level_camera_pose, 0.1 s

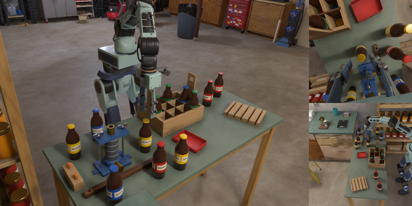R -5 566 940, 1 100 1, 62 0 -79, 58. Base. Camera 779, 2 49 87, 100 -5 0
R499641485501600501562500421058 B500500500

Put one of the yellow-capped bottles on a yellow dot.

R499642485501600500562499421058
